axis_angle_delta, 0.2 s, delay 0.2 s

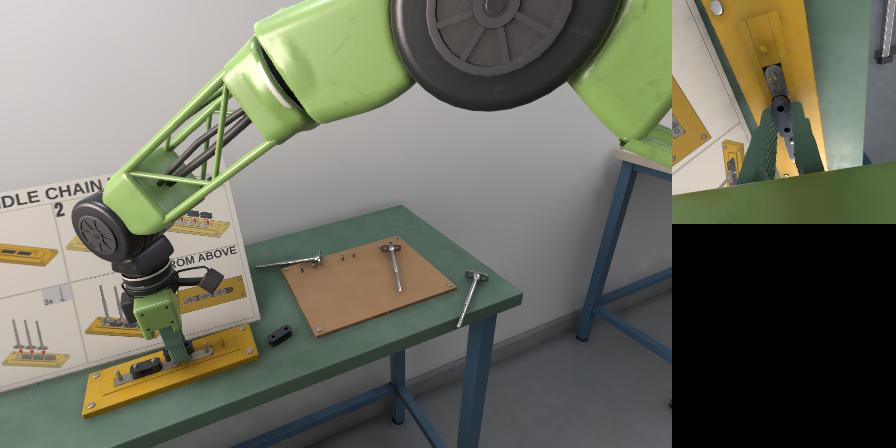R 1058 283 846, -1 -2 -100, -85 53 0, 17. Base. Camera 568 488 1299, 55 -69 -47, -81 -58 -8

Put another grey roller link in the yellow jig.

position: 0.0 0.0 -1.0; rotation: 0.25 -0.96 0.15 0.1; gripper: 0.9
base: 0.0 0.0 0.0
